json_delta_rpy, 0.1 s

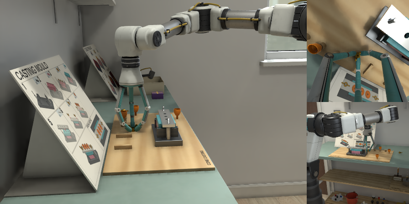R 615 -154 20, 0 0 -100, -18 98 0, 11, tips 0 -12 199, 10 6 199, -10 7 199. Base. Camera 473 851 334, 7 -97 -22, -100 -7 -2

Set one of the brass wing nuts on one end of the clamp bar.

{"arm": {"position": {"x": -1.7, "y": -0.4, "z": 11.2}, "grip": 0.00}}
